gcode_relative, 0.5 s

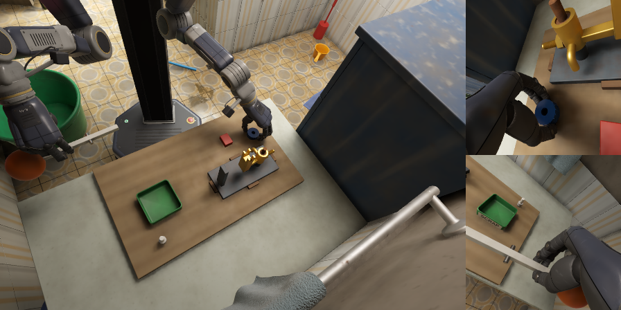R 484 -138 202, 0 0 -100, 91 42 0, 7, tips 16 33 125, 25 54 126, 7 56 126, -10 43 56, -22 42 51. L 350 380 35, 0 0 -100, -50 -86 1, 40, tips 14 -18 124, 24 -73 125, 6 -74 125, -10 -41 56, -22 -42 51. Base. Camera 805 140 783, -44 18 -88, 11 98 15

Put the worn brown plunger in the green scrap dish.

T1 G91 G1 X0.0 Y0.0 Z0.0 A0.0 B0.0 C0.0 S0.0
T2 G91 G1 X25.3 Y-1.7 Z74.0 A0.1 B0.0 C-7.4 S52.9
T2 M100 (thumb) 0.4 3.3 0.0
T2 M100 (index) 0.0 -4.2 0.0
T2 M100 (middle) 0.0 -5.1 -0.2
T2 M100 (ring) 0.2 1.2 8.0
T2 M100 (little) 0.4 1.4 5.9
